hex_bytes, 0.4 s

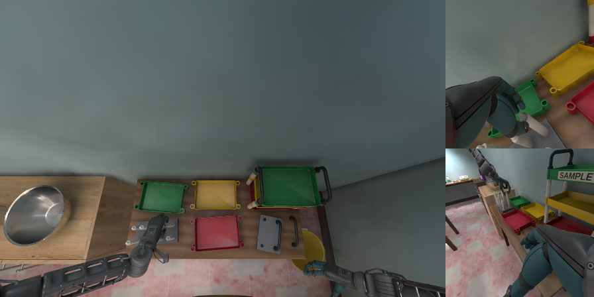R 381 864 -238, -36 78 -50, -71 11 69, 96, tips 15 -12 123, 21 106 124, 4 106 125, -13 107 122. L -267 909 -27, 0 100 0, -1 0 -100, 24, tips 15 -28 124, 24 -66 126, 6 -66 125, -10 -40 66. Base. Head 0 69. Camera 1079, 0 93 36, 100 0 0

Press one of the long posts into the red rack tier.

800800800800800800000800800800800800800800800800800800800800800800800800800EAE8027D280080183A80180083D801800800800800800800800800
